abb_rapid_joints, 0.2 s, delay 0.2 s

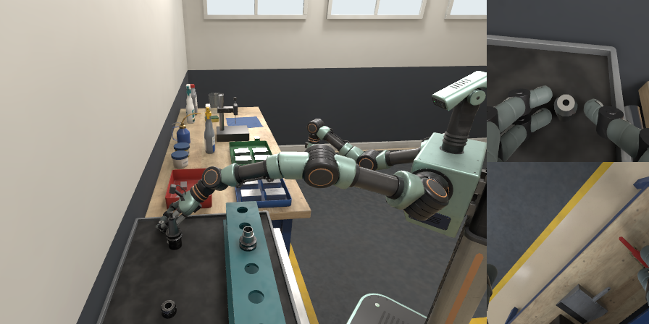R joints 57 0 59 0 -116 -90, 656 -237 843, 0 0 -100, 0 100 0, 126, tips 0 -75 146, 12 74 147, -12 74 147. L joints -62 145 44 -55 28 -40, 713 694 984, 51 57 -64, 75 -67 0, 29, tips 0 23 145, 12 -22 147, -12 -22 147. Torso joints 567. Camera 14 1132 1594, 57 -69 -44, -77 -64 0
T_ROB_R: MoveAbsJ [57.3,0.0,58.6,-0.1,-115.8,-90.0], vmax, fine, tool0;
T_ROB_R: g_MoveTo 126.1;
T_ROB_R: Set_thumb [0.0,-74.9,145.6];
T_ROB_R: Set_index [11.5,73.6,146.7];
T_ROB_R: Set_middle [-11.5,73.6,146.7];
T_ROB_L: MoveAbsJ [-61.6,145.5,44.1,-55.1,28.3,-39.8], vmax, fine, tool0;
T_ROB_L: g_MoveTo 28.7;
T_ROB_L: Set_thumb [0.0,23.4,145.3];
T_ROB_L: Set_index [11.5,-22.4,146.8];
T_ROB_L: Set_middle [-11.5,-22.4,146.8];
Set_torso [566.8];

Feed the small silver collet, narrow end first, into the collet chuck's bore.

T_ROB_R: MoveAbsJ [57.3,0.0,58.5,-0.1,-115.7,-90.0], vmax, fine, tool0;
T_ROB_L: MoveAbsJ [-61.7,145.5,43.9,-54.9,28.3,-40.0], vmax, fine, tool0;
T_ROB_L: g_MoveTo 19.2;
T_ROB_L: Set_thumb [0.0,19.4,145.3];
T_ROB_L: Set_index [11.5,-17.4,146.8];
T_ROB_L: Set_middle [-11.5,-17.4,146.8];
